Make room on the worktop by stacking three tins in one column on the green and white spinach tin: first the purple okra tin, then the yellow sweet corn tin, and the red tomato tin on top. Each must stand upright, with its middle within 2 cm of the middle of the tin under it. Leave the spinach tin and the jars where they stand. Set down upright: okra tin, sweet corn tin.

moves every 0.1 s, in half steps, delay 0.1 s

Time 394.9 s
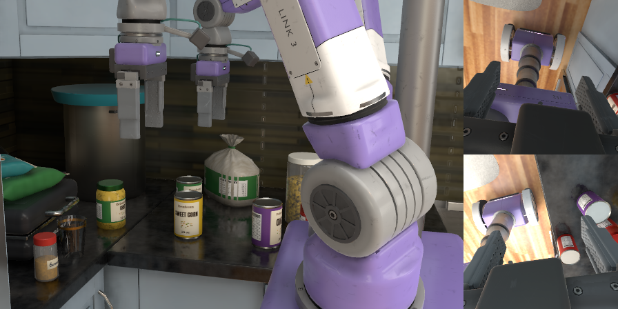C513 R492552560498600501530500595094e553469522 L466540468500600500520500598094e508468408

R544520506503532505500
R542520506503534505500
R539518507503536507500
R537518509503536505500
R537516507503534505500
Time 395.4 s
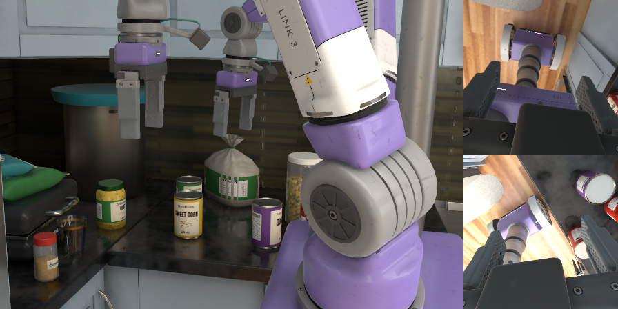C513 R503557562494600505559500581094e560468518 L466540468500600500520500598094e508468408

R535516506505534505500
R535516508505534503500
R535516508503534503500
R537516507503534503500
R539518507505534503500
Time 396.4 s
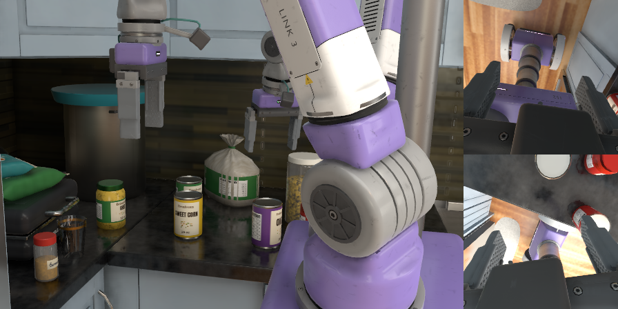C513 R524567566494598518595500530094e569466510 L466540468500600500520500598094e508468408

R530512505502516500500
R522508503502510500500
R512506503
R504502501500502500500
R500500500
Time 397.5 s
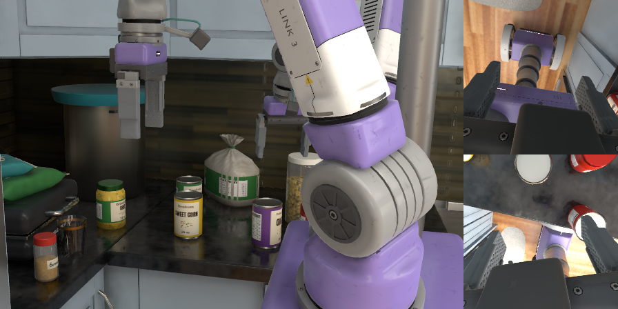C513 R528571568496598522598500519094e566466511 L466540468500600500520500598094e508468408

R479534520512524501500
R479536520514528501500
R479536518514530501500
R481534518515532499500
R483532519515532497500
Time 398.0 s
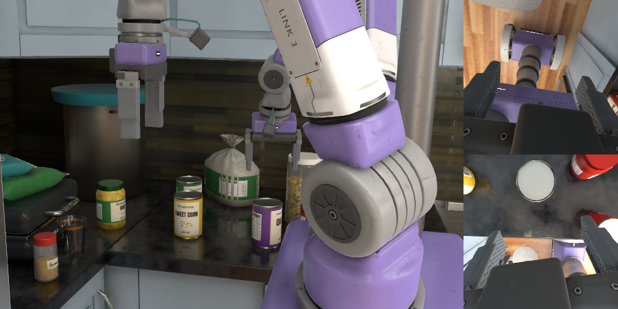C513 R522580573503594533600499494094e556469522 L466540468500600500520500598094e508468408

R485532519517532498500
R487534520516530500500
R489534520515526499500
R493532519511522496500
R498530516509518496500
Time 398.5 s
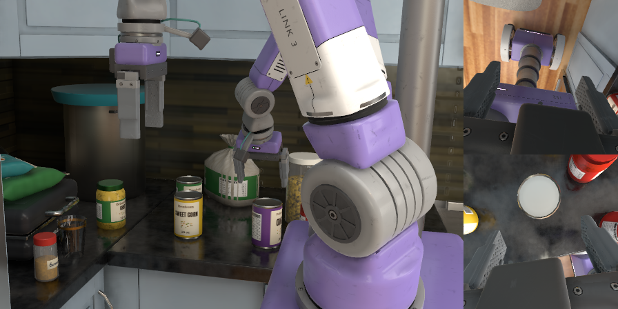C513 R519590578515589544595500467094e545476534 L466540468500600500520500598094e508468408

R501524515507514497500
R502516509504508499500
R503508505502504500500
hold
hold
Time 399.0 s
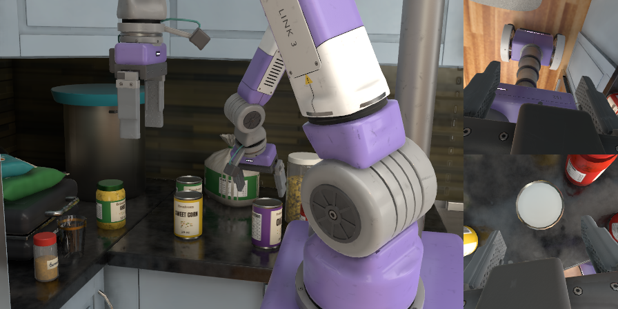C513 R519595581521586546591500459094e542480537 L466540468500600500520500598094e508468408

R500502502
R503512507
R505526514
R509544523
R513560532
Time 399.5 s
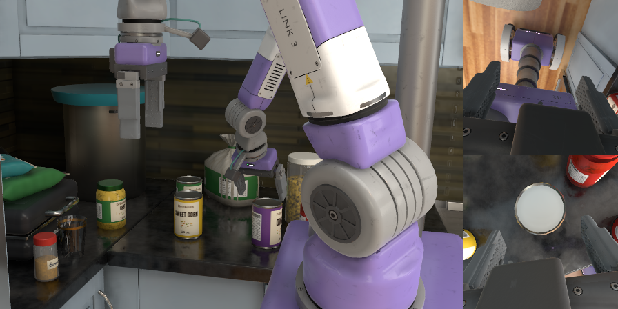C513 R520600584521586546591500459094e539483541 L466540468500600500520500598094e508468408

R514566534
R515564532
R512554528
R511542523
R507528514
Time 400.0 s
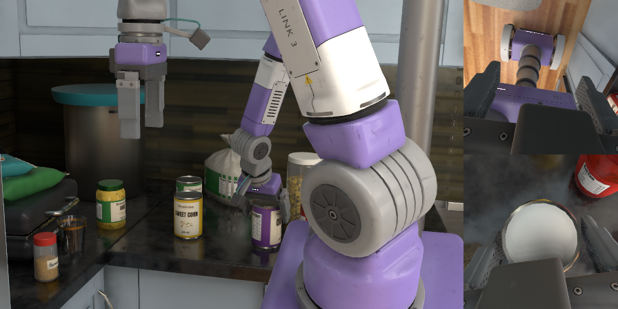C513 R524616592521586546591500459094e534496551 L466540468500600500520500598094e508468408

R504516507
R501506504
hold
hold
R498500500500500500462
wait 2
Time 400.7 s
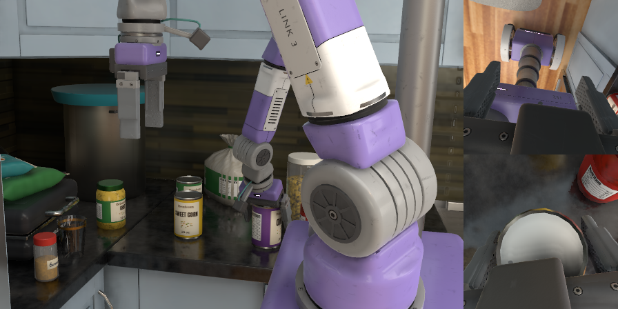C513 R524618594521586546591500459094e534497552 L466540468500600500520500598094e508468408

hold
hold
R500500500
hold
hold
R500488500
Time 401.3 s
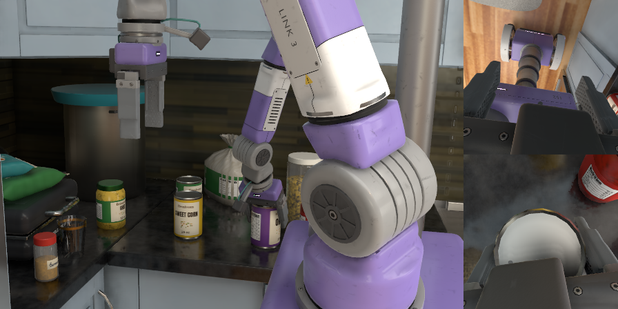C513 R524618594521586546591500459078e534497552 L466540468500600500520500598094e508468408

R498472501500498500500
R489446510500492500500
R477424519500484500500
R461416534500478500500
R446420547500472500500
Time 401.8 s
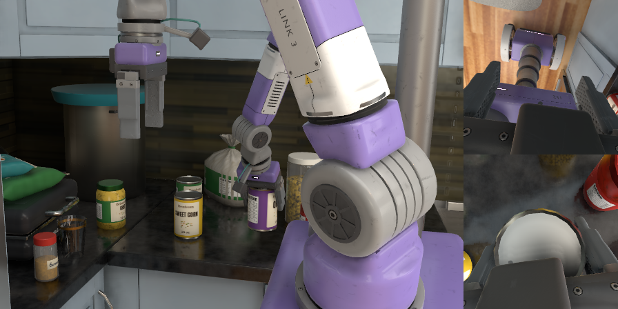C513 R519603598516587547595500469078e538488546 L466540468500600500520500598094e508468408

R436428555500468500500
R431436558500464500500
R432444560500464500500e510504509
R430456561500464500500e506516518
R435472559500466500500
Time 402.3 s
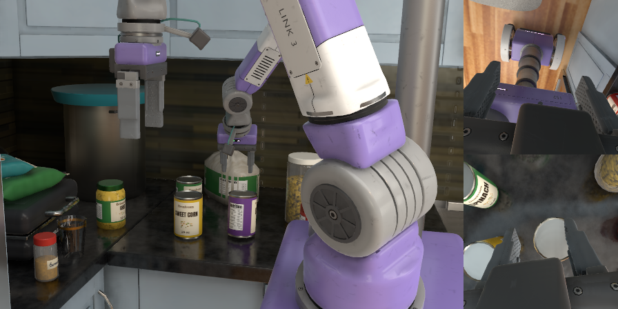C513 R501587614500587550600500501056e541486545 L466540468500600500520500598094e508468408

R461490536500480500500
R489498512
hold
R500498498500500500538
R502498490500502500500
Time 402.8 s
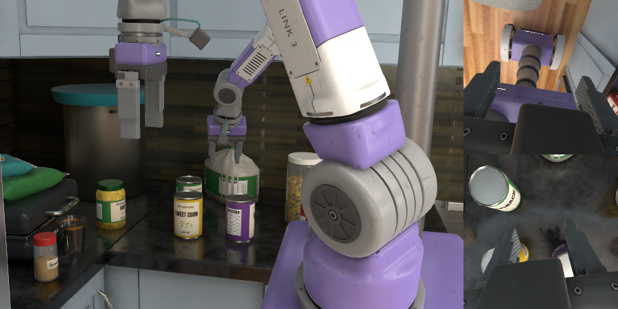C513 R496585619495587549600500509056e540489547 L466540468500600500520500598094e508468408

R503498478
R507494454502508500500
R511490429504514501500
R517494412506518499500
R521502404509522498500
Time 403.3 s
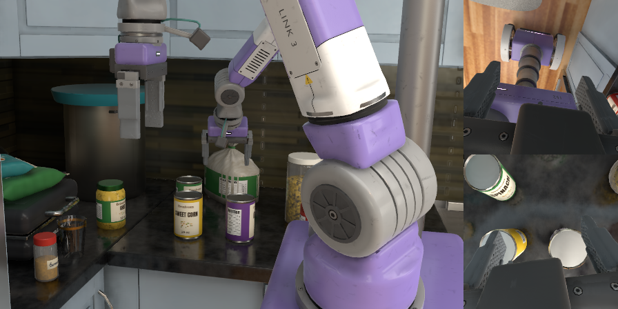C513 R498584604500585552600500500094e541482540 L466540468500600500520500598094e508468408

R521518412508524500500
R521534429506522499500
R521546456504518499500
R517550479502512499500
R512540495500508500500
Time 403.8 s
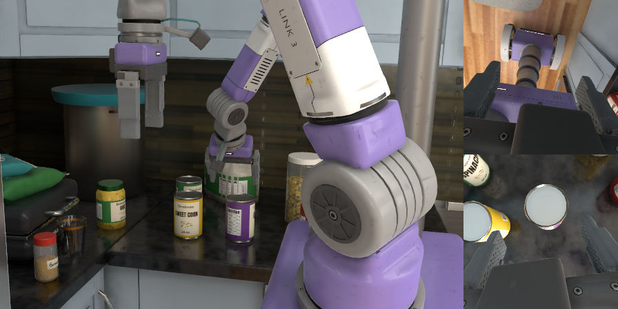C513 R504593587510582556598500483094e536482539 L466540468500600500520500598094e508468408

R505526503500504500500
R503512505
hold
R500500500
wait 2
R501508504
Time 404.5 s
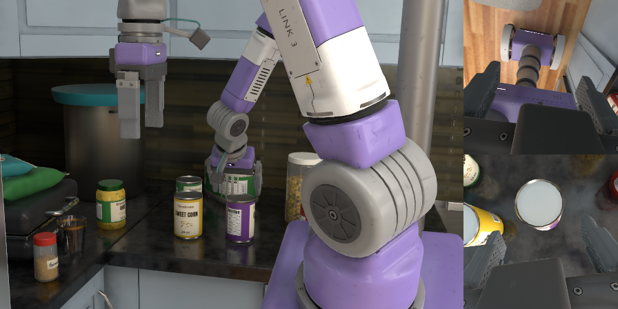C513 R504596588511582556598500481094e534484541 L466540468500600500520500598094e508468408

R503520513e498516518
R506538526
R507554539
R508562543
R508560543502500500500
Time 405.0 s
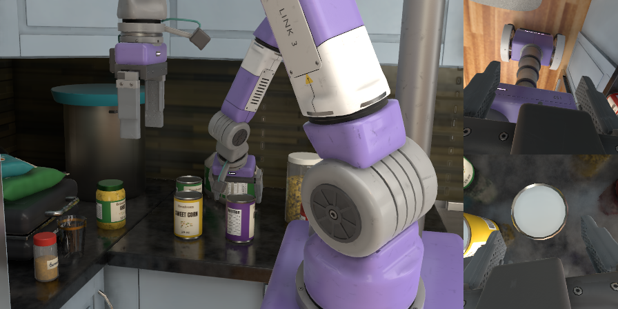C513 R506606595511582556598500481094e531493548 L466540468500600500520500598094e508468408

R506550536
R504540528
R504528519
R504516511
R503508505
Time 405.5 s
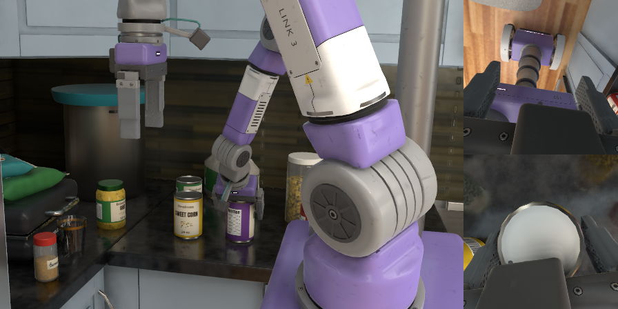C513 R507617603511582557598500481094e529502554 L466540468500600500520500598094e508468408

hold
hold
R500498500500500500462
hold
R498500500
hold
